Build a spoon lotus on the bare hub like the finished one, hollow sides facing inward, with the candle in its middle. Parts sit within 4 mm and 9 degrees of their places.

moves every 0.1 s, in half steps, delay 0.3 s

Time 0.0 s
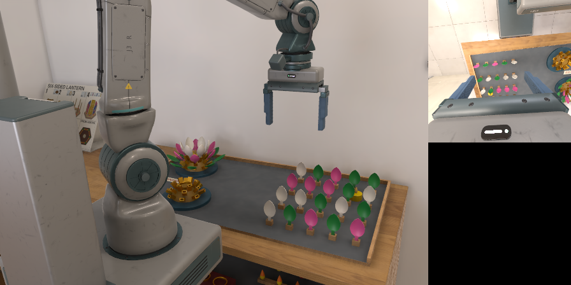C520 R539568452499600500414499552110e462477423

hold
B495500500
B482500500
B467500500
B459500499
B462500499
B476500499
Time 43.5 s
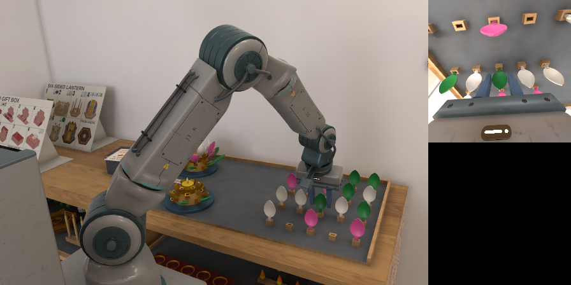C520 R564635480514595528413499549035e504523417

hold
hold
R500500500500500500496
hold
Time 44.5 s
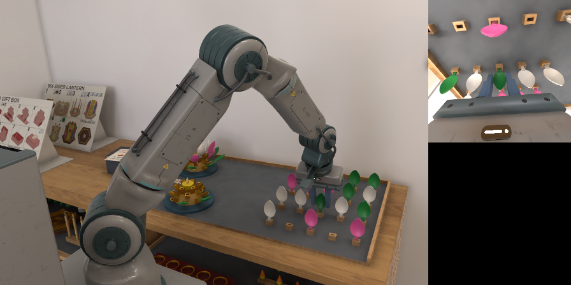C520 R564635480514595528413499549028e504523417

R496430501498502500500
R490458502496506503500
R471484510489516508500
R443490522479532515500
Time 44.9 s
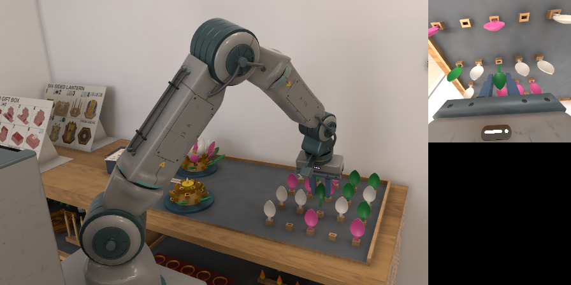C520 R564625480515595528413499549026e499519416

R409488533468546525500
R382490543461560537500e480506572
R367494548461566547500e498520568
R360498554466570552500e511528561
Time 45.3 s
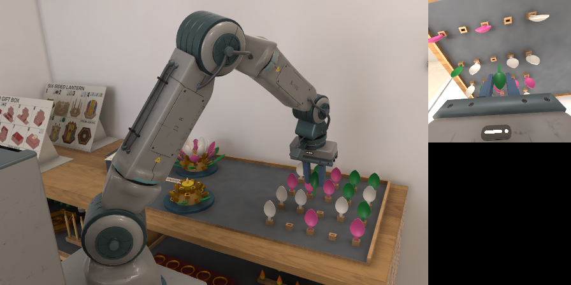C520 R557619482512598518420498560026e493516421

R357506557473570557500
R355520561480568561500
R368540560488564560500
R387562554497556552500
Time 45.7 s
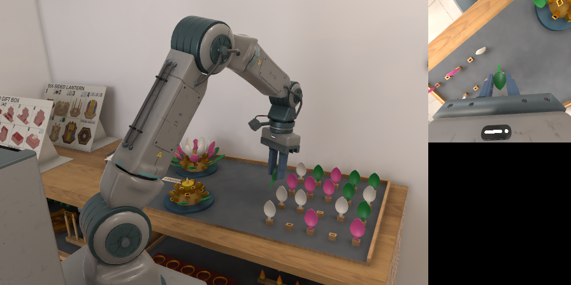C520 R530617492483598492456499590026e491519435

R416562540501540536500
R448546525503524522500
R472526512502512510500
R487514505
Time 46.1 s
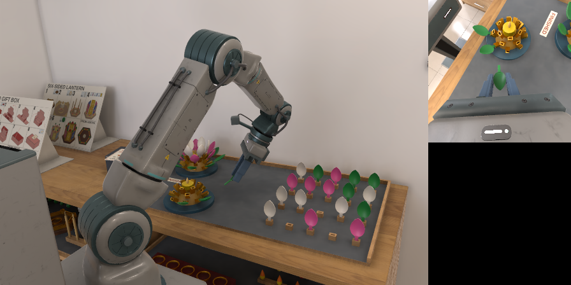C520 R503624504443582499500501600026e497526443

R494506501
hold
R498502500
hold
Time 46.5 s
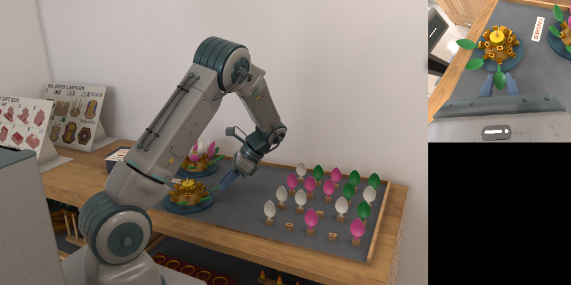C520 R495631508436576507511501599026e500529444

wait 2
R496502501502500500500
R492506502504498499500
R488506502
R488506502
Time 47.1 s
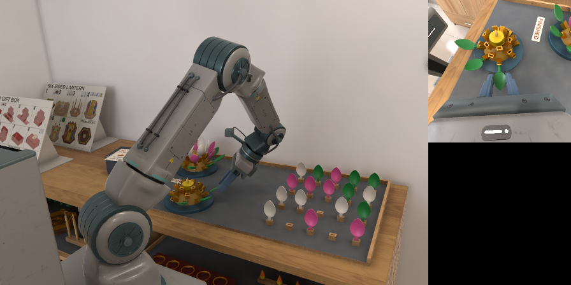C520 R495631508436576507511500599026e500529444

R486508501
R484508501
R486508501
R488506502
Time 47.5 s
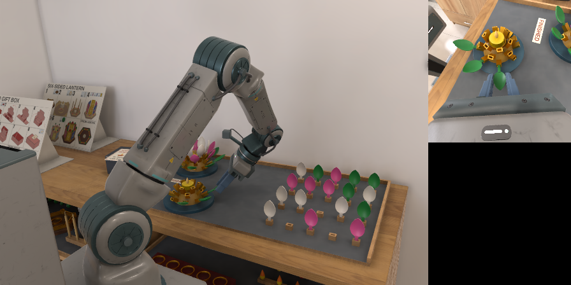C520 R493633508436577508510499599026e499529445

hold
hold
hold
R498500500500500500513
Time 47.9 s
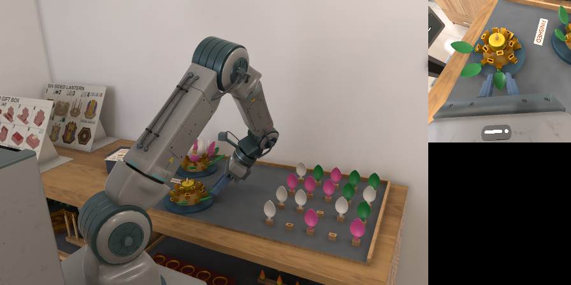C520 R490634509436577508510499599026e499529445

hold
hold
hold
hold
hold
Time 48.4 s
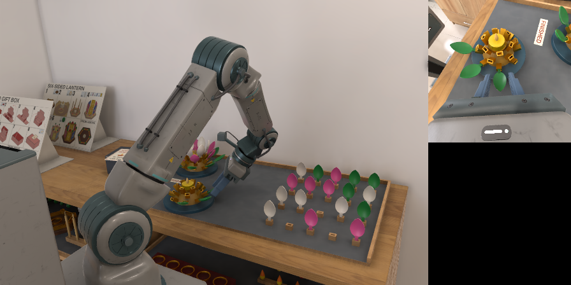C520 R489634509436577508510499599039e499529445

R512486498
R527468494
R547442492
R562428491
R560438492500498498500
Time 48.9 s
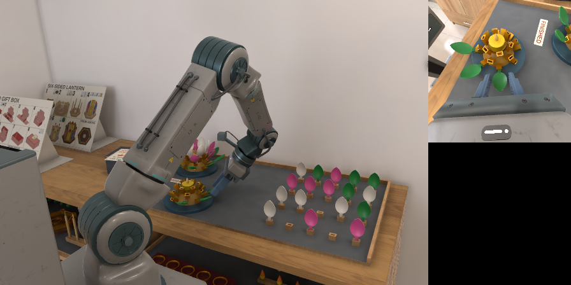C520 R490633509436577508510499599039e499529445

R553460491501492494500
R562484485500480482500
R583500478500470469500
R610508471502458459500e507508505
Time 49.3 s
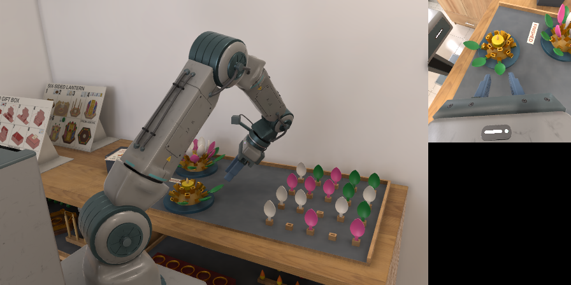C520 R502621507437577508510498599039e498526441

R630510467506448452500e508506498
R642508466512444449500
R645506470518444447500
R646504474524444448500
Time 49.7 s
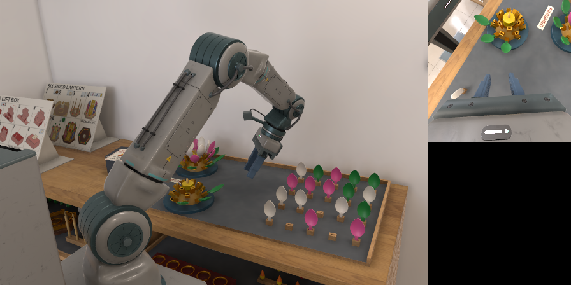C520 R516619503449586499493498600039e499527442

R646504474529444451500
R642502476531444455500
R636502478535446460500
R619510483534452466500
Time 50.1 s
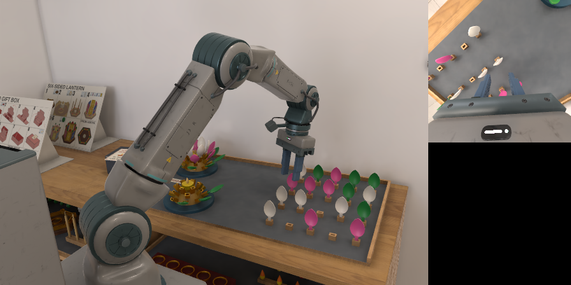C520 R549621496490599497449498586039e500527438

R596518488532460475500e557532431
R561526498521474485500e549534449
R535530499512488491500
R513522505
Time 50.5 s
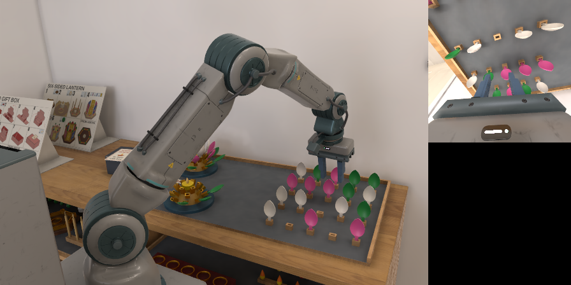C520 R577622491515597522420499560039e507528426

R505514505
hold
hold
R498500500
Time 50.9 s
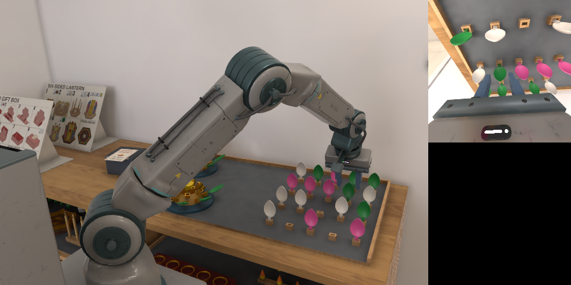C520 R586627491518592533413499550039e515534420

hold
hold
hold
R500504500505498497500
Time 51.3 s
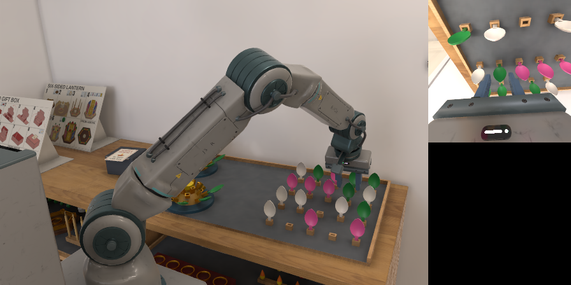C520 R586628491519592534413499550039e515534420

R500508502511498494500
R503514504513498493500
R504520507511500494500
R504524509509500496500
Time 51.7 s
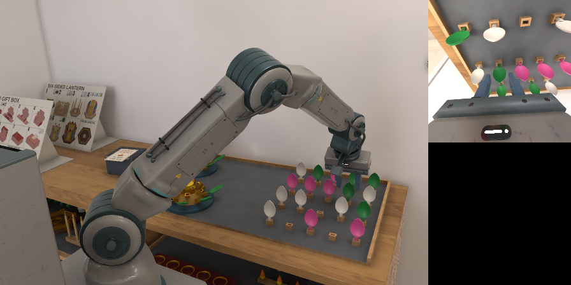C520 R586629492520591536413499549039e515534419

R504520509507500496497
R506514507
R503510505
hold
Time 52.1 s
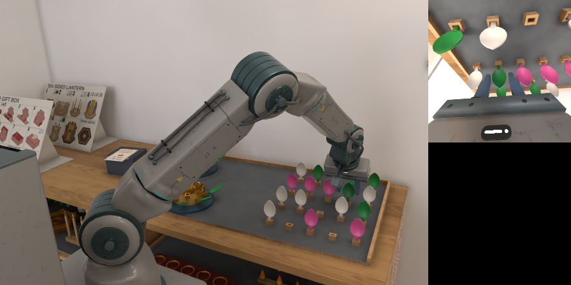C520 R587632493523588543413499549039e517536416

hold
R500498498500500500496
hold
R500500500500500500496
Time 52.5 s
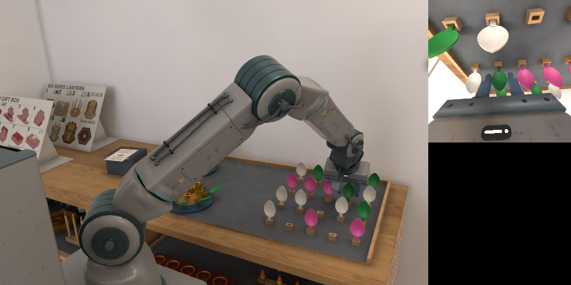C520 R587635494524587544413499549036e519538417

hold
hold
R500500500500500500496
hold
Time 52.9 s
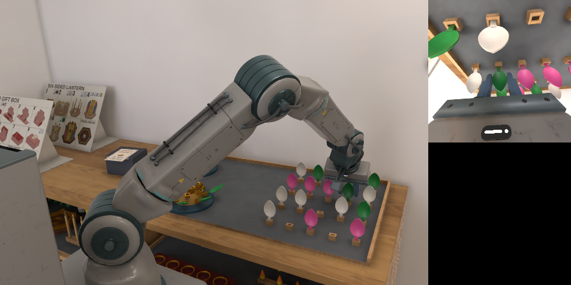C520 R587635494524587544413499549031e519537416

R500500500500500500496
hold
R500496500500500500496
R500480500
R500460500
R498428500500500500496
R496410501
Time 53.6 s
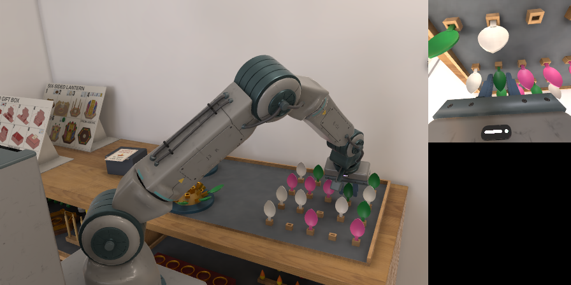C520 R587634494524587544413499549027e519537416

R492426502
R485464505496502503500
R462494514489506506500
R434510526482508510500
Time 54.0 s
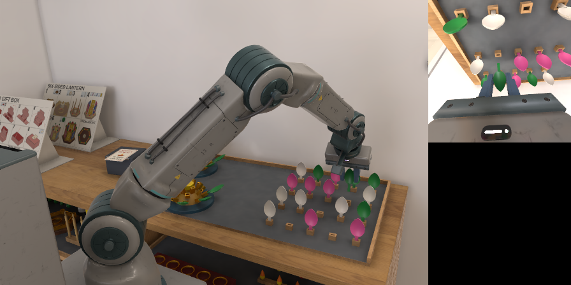C520 R587621494524587544413499549026e514532415

R407518534475510516500
R391522537471512518500
R384520541470514521500
R380520541470514521500
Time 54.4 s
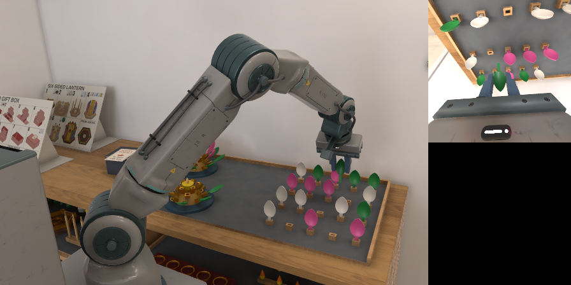C520 R579617497521590537415499552026e508527421

R380520541470514523500
R380520541470514523500e482516559
R380520541472514524500e488522558
R380520541473512526500
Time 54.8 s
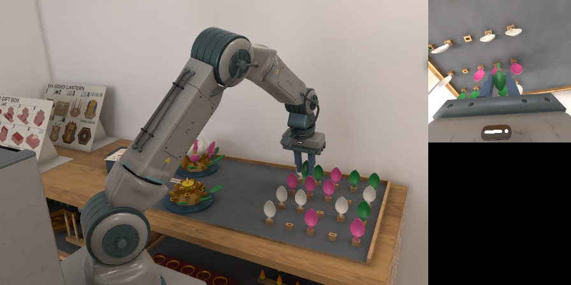C520 R555622505510598515420499560026e499524435

R378518542473512526500
R378516544473514526500
R378516544475514526500
R382516543477514527500
